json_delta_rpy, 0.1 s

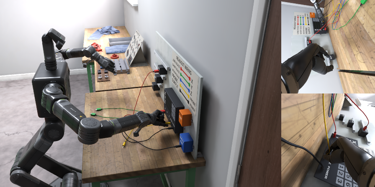R 628 -242 62, 86 -1 -50, 0 100 -2, 0, tips 19 37 125, 16 55 125, 6 43 74, -10 40 66, -21 39 60. L 374 326 194, 66 25 -71, -35 94 0, 19, tips 15 -23 125, 15 -70 126, 7 -44 74, -10 -40 66, -22 -39 59. Base. Camera 291 -1503 908, 14 89 -44, 99 -17 -3

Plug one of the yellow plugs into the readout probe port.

{"right": {"position": {"x": -0.4, "y": -0.1, "z": -0.8}, "thumb": {"thumb_x": 0.7, "thumb_y": 4.0, "thumb_z": -1.3}, "index": {"index_x": 0.6, "index_y": -3.2, "index_z": -1.3}, "little": {"little_x": 0.5, "little_y": 0.0, "little_z": -1.0}}}
